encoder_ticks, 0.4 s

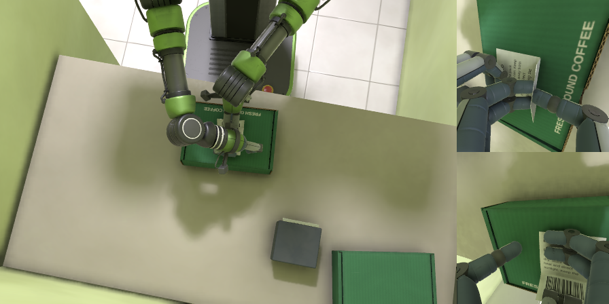R joints -15 15 65 61 -71 89, 535 45 94, 1 34 -94, -1 -94 -34, 26, tips 0 -22 129, 12 21 131, -12 21 130. L joints -31 4 88 7 -104 32, 463 8 100, 43 -1 -90, -90 2 -43, 0, tips 0 6 128, 12 -5 129, -12 -6 130. Torso joints 767. Base. Camera 777 32 1383, -18 -2 -98, -9 100 0
1872,2223,2783,2745,1241,3062,26,0,-22,129,12,21,131,-12,21,130,1690,2092,3052,2132,863,2407,0,0,6,128,12,-5,129,-12,-6,130,767,0,0,2048

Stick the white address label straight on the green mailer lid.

1872,2222,2781,2747,1243,3059,26,0,-22,129,12,22,131,-12,21,130,1691,2098,3045,2135,853,2407,1,0,-5,121,12,7,120,-12,8,120,767,0,0,2048
